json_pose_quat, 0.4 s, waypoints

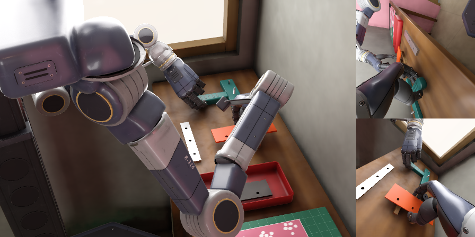R 439 -73 843, 0 0 -100, 20 98 0, 43, tips 15 17 124, 24 75 125, 6 76 125, -10 41 57, -21 41 52. L 399 114 822, 64 2 -76, 10 99 11, 26, tips 16 -25 124, 24 -67 125, 6 -66 125, -10 -43 56, -22 -42 51. Base. Camera -40 -807 1638, 28 70 -66, 92 -40 -3
{"right": {"position": [0.439, -0.073, 0.843], "rotation": [0.002, 0.098, 0.995, -0.001], "gripper": 0.043, "thumb": [0.015, 0.017, 0.124], "index": [0.024, 0.075, 0.125], "middle": [0.006, 0.076, 0.125], "ring": [-0.010, 0.041, 0.057], "little": [-0.021, 0.041, 0.052]}, "left": {"position": [0.399, 0.114, 0.822], "rotation": [0.342, 0.066, 0.937, 0.037], "gripper": 0.026, "thumb": [0.016, -0.025, 0.124], "index": [0.024, -0.067, 0.125], "middle": [0.006, -0.066, 0.125], "ring": [-0.010, -0.043, 0.056], "little": [-0.022, -0.042, 0.051]}, "base": [0.000, 0.000, 0.000]}

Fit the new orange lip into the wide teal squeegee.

{"right": {"position": [0.438, -0.073, 0.857], "rotation": [0.001, 0.098, 0.995, -0.001], "gripper": 0.029, "thumb": [0.016, 0.032, 0.121], "index": [0.022, 0.068, 0.123], "middle": [0.006, 0.069, 0.123], "ring": [-0.010, 0.043, 0.056], "little": [-0.021, 0.042, 0.051]}, "left": {"gripper": 0.012, "thumb": [0.018, -0.059, 0.110], "index": [0.021, -0.048, 0.118], "middle": [0.005, -0.051, 0.119], "little": [-0.021, -0.041, 0.051]}}
